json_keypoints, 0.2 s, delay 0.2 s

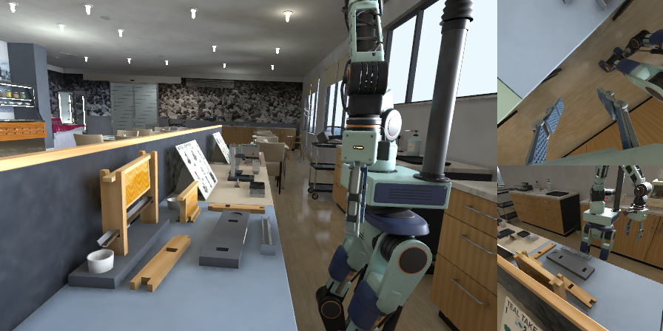R 214 369 212, -2 3 -100, -45 -89 -1, 80. Base. Camera 427 911 408, 2 -99 -17, -100 -3 4
{"arm": {"points": [215.7, 366.3, 331.9, 236.2, 414.0, 212.7, 191.2, 324.7, 211.2]}, "base": [0.0, 0.0, 0.000]}

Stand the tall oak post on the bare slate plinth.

{"arm": {"points": [306.5, 332.5, 310.9, 337.1, 374.4, 191.7, 271.4, 299.1, 190.3]}, "base": [-0.1, 0.0, 0.000]}
